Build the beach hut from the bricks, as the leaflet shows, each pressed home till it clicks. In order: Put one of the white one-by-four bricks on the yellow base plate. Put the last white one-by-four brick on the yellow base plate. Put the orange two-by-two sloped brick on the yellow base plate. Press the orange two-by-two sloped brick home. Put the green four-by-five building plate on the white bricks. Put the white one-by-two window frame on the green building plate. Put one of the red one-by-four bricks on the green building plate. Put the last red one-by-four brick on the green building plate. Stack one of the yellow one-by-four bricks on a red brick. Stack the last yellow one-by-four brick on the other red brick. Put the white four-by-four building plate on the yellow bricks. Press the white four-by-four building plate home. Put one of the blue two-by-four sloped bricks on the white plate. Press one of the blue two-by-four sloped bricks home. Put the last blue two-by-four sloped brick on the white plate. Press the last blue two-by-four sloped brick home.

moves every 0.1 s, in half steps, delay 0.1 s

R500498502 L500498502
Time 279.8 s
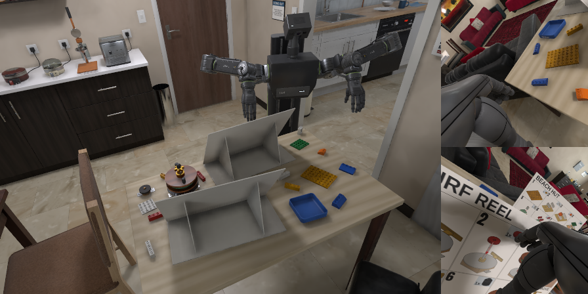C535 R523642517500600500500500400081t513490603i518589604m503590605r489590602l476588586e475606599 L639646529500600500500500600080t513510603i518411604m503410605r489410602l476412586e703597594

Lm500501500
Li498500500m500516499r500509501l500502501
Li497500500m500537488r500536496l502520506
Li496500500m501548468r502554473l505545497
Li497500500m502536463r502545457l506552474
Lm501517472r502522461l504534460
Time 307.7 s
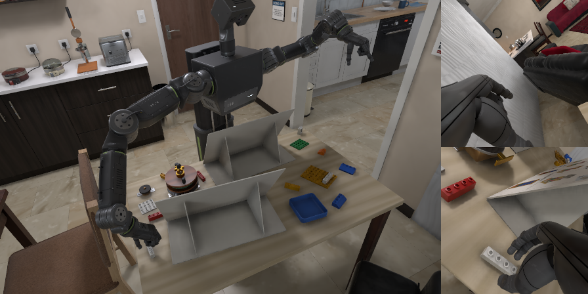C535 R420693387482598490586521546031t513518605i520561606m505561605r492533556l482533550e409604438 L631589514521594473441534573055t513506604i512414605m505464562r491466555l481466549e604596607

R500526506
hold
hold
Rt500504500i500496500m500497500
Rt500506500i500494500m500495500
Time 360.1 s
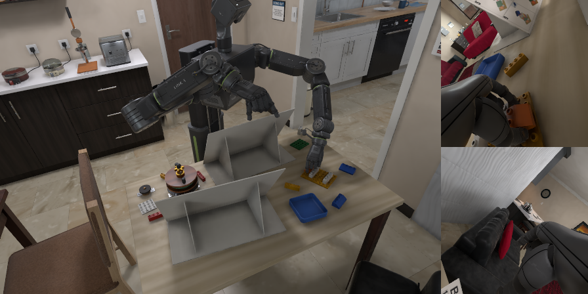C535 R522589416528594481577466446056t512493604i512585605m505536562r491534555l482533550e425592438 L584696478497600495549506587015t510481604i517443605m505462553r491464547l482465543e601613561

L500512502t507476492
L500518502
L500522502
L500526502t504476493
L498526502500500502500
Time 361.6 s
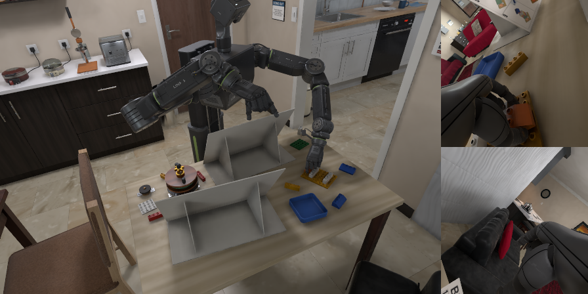C535 R521589416528594481577466446056t512493604i512585605m505536562r491534555l482533550e425592438 L584697478498600496549504587015t510480604i517443605m505462553r491464547l482465543e601613560

L498492502
L498492502500500500500
hold
L498496504
hold
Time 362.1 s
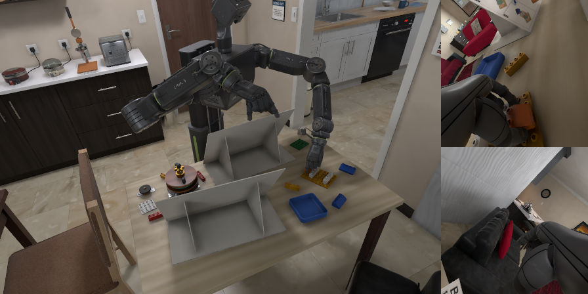C535 R522589416528594481577466446056t512493604i512585605m505536562r491534555l482533550e425592438 L584696478498600497548504587015t509480604i517443605m505462553r491464547l482465543e601611560

hold
L500500502498500502500
L500502502496500504500
L500504504
L500506504
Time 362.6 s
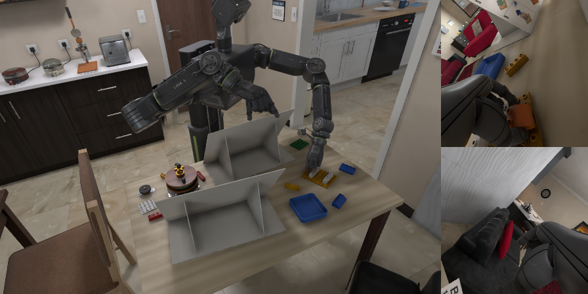C535 R522589416528594481577466446056t512493604i512585605m505536562r491534555l482533550e425592438 L584696478497600496549505587015t509480604i517443605m505462553r491464547l482465543e601612561

L500508504498500500500
L500508502
L500512502
L500518502t507476493
L500522502
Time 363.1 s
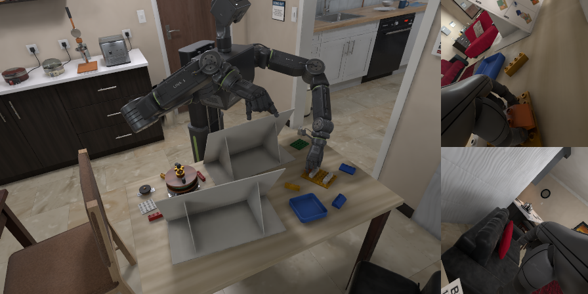C535 R521589417528594481577466446056t512493604i512585605m505536562r491534555l482533550e425592438 L584697478497600495548506587015t509480604i517443605m505462553r491464547l482465543e601614561

L500526502t506477493
hold
hold
L500520502
L500514502
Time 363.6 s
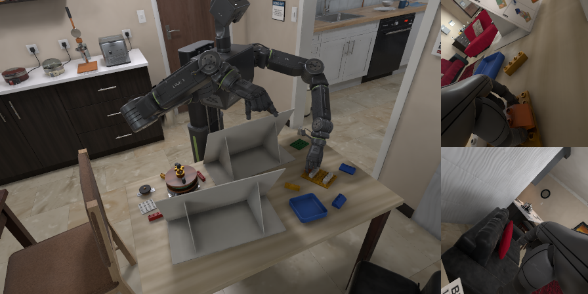C535 R521589417528594481577466446056t512493604i512585605m505536562r491534555l482533550e425592438 L584697478498600495548505587014t509480603i517443605m505462553r491464547l482465543e601614561

L500512502
hold
hold
hold
L498506502
L498502502500500500500
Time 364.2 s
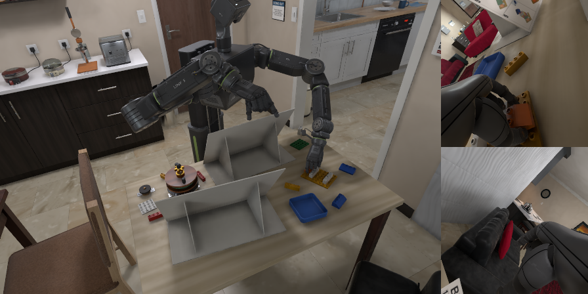C535 R521589416528594481577466446056t512493604i512585605m505536562r491534555l482533550e425592438 L584697478498600495548505587015t509480604i517443605m505462553r491464547l482465543e601614561

L498496502e500488496
L498492502
hold
hold
L498496504
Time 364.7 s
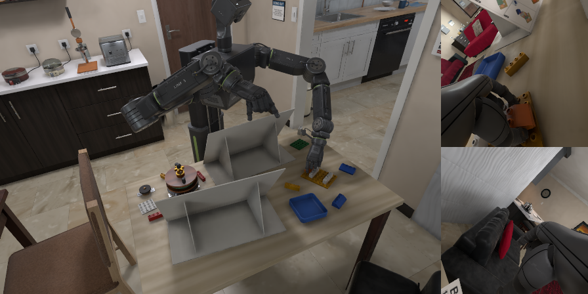C535 R522589416528594481577466446056t512493604i512585605m505536562r491534555l482533550e425592438 L584696478498600495548505587015t510480604i517443605m505462553r491464547l482465543e601611560

hold
hold
L500500502
L502502502498502502500
L500504502
L500506504t504482496i499518494
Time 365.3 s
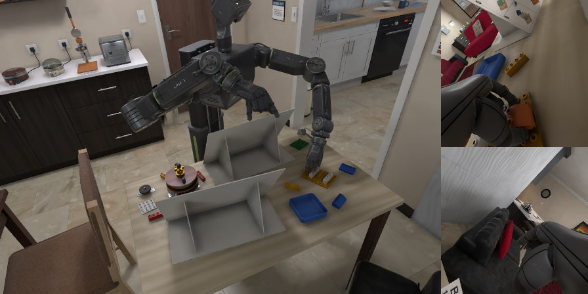C535 R522589416528594481577466446056t512493604i512585605m505536562r491534555l482533550e425592439 L584696478497600495549506587015t510480604i517443605m505462553r491464547l482465543e601612561

Lt501494499i499506499
L500502502t500501500i500499500
Li501499500
Lt500502500i501499500
Lt500503500i501499500
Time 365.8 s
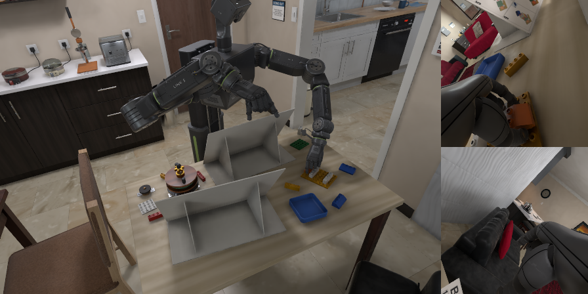C535 R521589416528594481577466446056t512493604i512585605m505536562r491534555l482533550e425592439 L584697478497600495549506587017t510481604i518440606m505462553r491464547l482465543e601613561

Lt500508500i500495500m500500501r500501501l500500501
Lt502509501i498493500m500501505l500500502
Lt503509501i496494500m500502506r500502505l500501503
Lt503508501i496498500m500501506r500501503l501502505
L500500504t504507500m500500505r500501506l500501503
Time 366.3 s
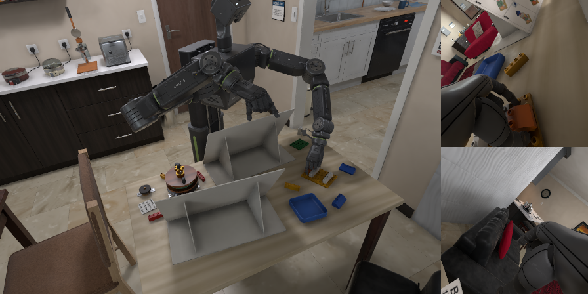C535 R522589416528594481577466446056t512493604i512585605m505536562r491534555l482533550e425592439 L584696478497600494549506587025t510486604i516434606m505463557r491465549l481465545e601613561

L498496504502506500500i498500499
L498490504502514498500r500500504l500500501
L496488504504524496500m500500501l501500501
L496488502506530496500t500498500
L496492502506530496500t499496500l501500501
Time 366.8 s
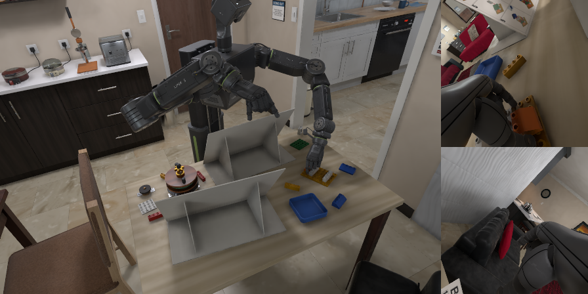C535 R522589416528594481577466446056t512493604i512585605m505536562r491534555l482533550e425592439 L584695478498600497557504582031t514493604i513433605m505464562r491466555l482467548e601614561

L498494502506526496500
L498498502504518496500t499497500
Ll500501501
hold
Lt499497500i500502500
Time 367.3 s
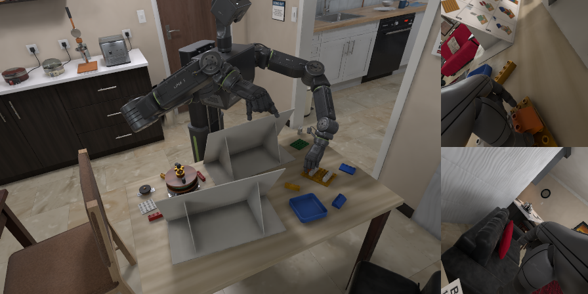C535 R522589416528594481577466446056t512493604i512585605m505536562r491534555l482533550e425592439 L583695478500600500569500573027t513489604i513433605m505464562r491466556l482467549e600615558

Lt500495500i500505500
hold
Lt500496500i500505500
Lt500496500i500504500
hold
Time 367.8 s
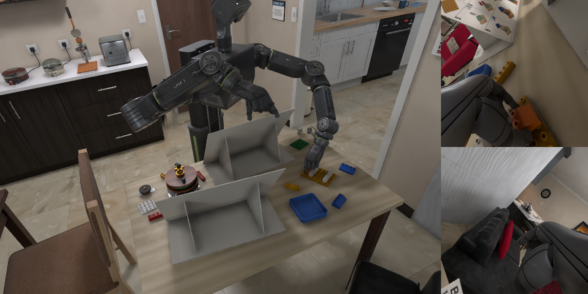C535 R522589416528594481577466446056t512493604i512585605m505536562r491534555l482533550e425592439 L583695478500600500569500573021t513484604i513438605m505464562r491466556l482468550e600615558

Lt500497500i500504500
Lt500501500
Lt500493499i501507499r500500499
Lt501483496i502514496m500500497r500500497l501500498
Lt502475493i503520493
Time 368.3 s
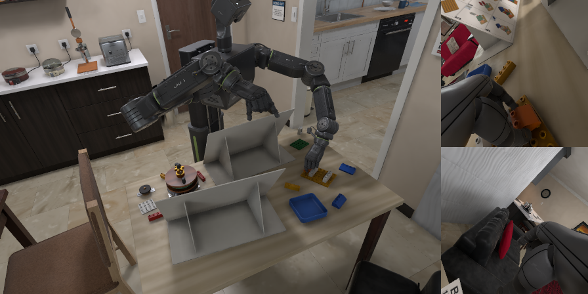C535 R522589416528594481577466446056t512493604i512585605m505536562r491534555l482533550e425592439 L583695478500600500569500573018t513483604i513442605m505464562r491466555l482468550e599615558

Li503520493
Lt502476493i503522493m500500497r500500498l501500498
Lr500500498
Lm500500497r500500498l500500498
Lm500500497r500500498l500500498
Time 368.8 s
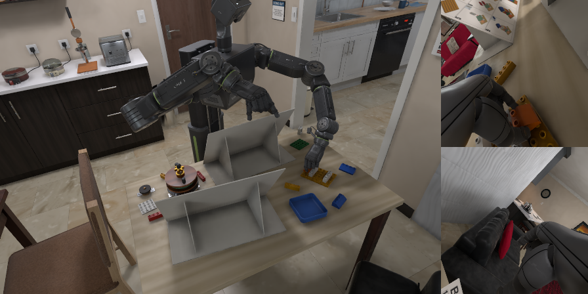C535 R522589416528594481577466446056t512493604i512585605m505536562r491534555l482533550e425592439 L583695478500600500569500573015t513480604i514442605m505463558r492466552l483467547e599615558

hold
L498496504i503522492m500500498r500500498l500499498
L498494504
L502494508500492500500
L504496510500488500500t503476492m500499499r500499498l500499499
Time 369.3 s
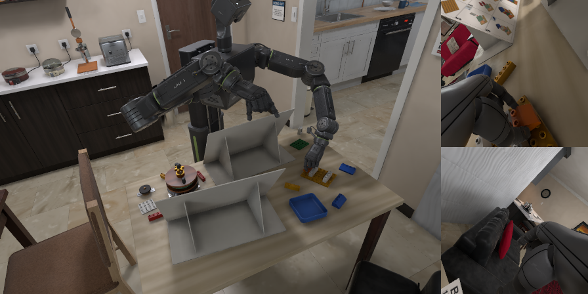C535 R522589416528594481577466446056t512493604i512585605m505536562r491534555l482533550e425592439 L583694479500600500569500573015t512480604i515442605m505463554r492466549l482467544e600614558

L504498508498488500500
L502500504
L502502502
L500504502t504477493m500500499r500499499l500499499
hold
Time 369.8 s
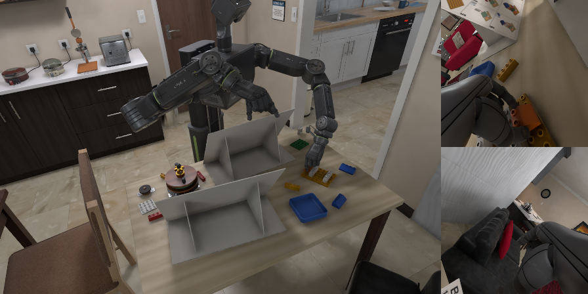C535 R522589416528594481577466446056t512493604i512585605m505536562r491534555l482533550e425592439 L584694479500600500564500577015t512480604i515442605m505463553r492465548l482466543e601613560

hold
hold
L500498502498494502500t504476492r500499500
L502496504496490504500e504496504
hold
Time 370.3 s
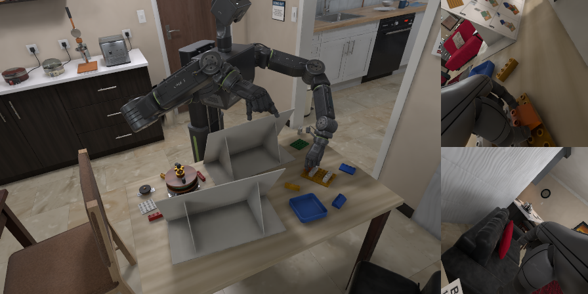C535 R522589416528594481577466446056t512493604i512585605m505536562r491534555l482533550e425592439 L584695479500600499563501578015t514480604i515442605m505463553r492464547l482465542e601614561

hold
L500500502
L500502502
hold
hold
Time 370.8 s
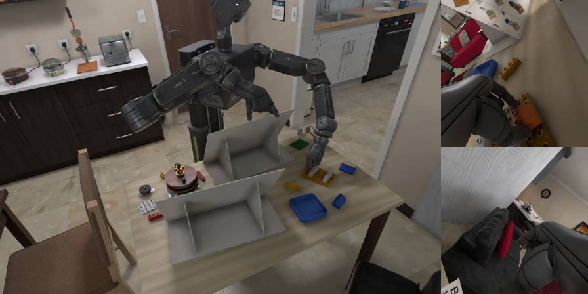C535 R522589416528594481577466446056t512493604i512585605m505536562r491534555l482533550e425592438 L584695479498600498560502580015t514480604i515442605m505463553r492464547l482465542e601613561

hold
L502498502498504502500t504478493i501521493
L502496500498508502500
Lt503479493i501520493
Lt501480494i501519494
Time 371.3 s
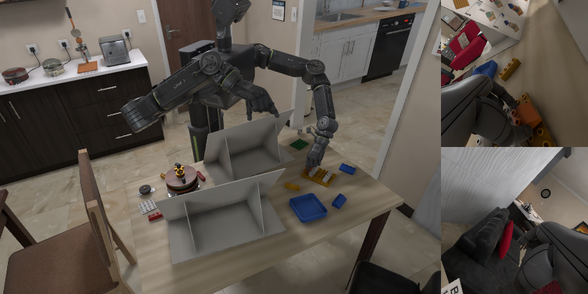C535 R522589416528594481577466446056t512493604i512585605m505536562r491534555l482533550e425592438 L585694479498600497563504578015t517480604i514442605m505463553r492464547l482465542e601614561

L500500502
L500502502i503518494
hold
Lt499481494
hold
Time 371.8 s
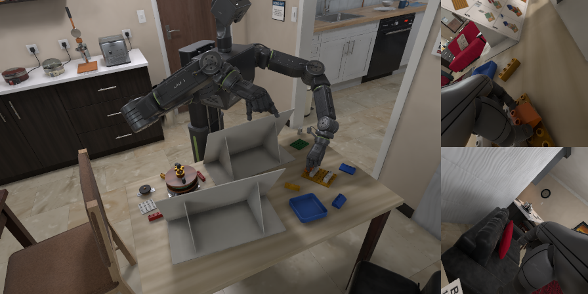C535 R522589416528594481577466446056t512493604i512585605m505536562r491534555l482533550e425592438 L585695479497600497563504577015t517480604i513442605m505463553r492464547l482465542e601615561

hold
L498498504
L498496504500504500500
L500496502498516500500
L500496500498528502500
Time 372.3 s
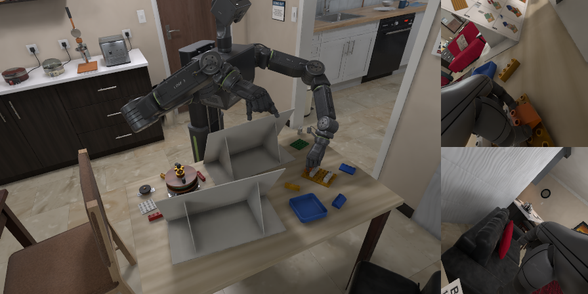C535 R522589416528594481577466446056t512493604i512585605m505536562r491534555l482533550e425592438 L585694479498600497564504577015t516480604i513442605m505463553r492464547l482465542e601615561

L500498498498526502500t499481494
L500500500
hold
L500502502
hold
